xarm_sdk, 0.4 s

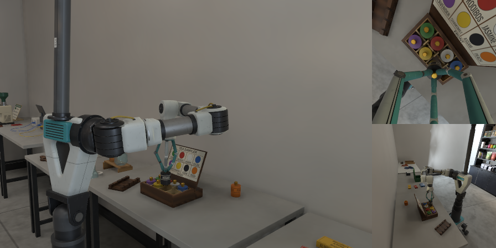R 496 -71 154, -6 1 -100, 15 -99 -2, 11, tips 0 -10 199, 10 7 199, -12 7 199. Base. Camera -657 -987 610, 81 56 -16, 57 -82 1
arm.set_servo_cartesian([495.6, -71.2, 153.6, -179.0, 3.1, 8.6])
arm.set_gripper_position(54)
arm.move_thumb(0.0, -10.2, 198.5)
arm.move_index(9.8, 6.5, 198.9)
arm.move_middle(-12.2, 6.9, 198.9)
base.move(0.0, 0.0, 0.0)

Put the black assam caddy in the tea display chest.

arm.set_servo_cartesian([495.6, -71.8, 146.6, -178.8, 3.1, 8.6])
arm.set_gripper_position(0)
arm.move_thumb(0.0, 4.7, 193.4)
arm.move_index(-10.0, -4.6, 190.0)
arm.move_middle(8.0, -5.7, 189.9)
base.move(0.1, -0.1, 0.0)
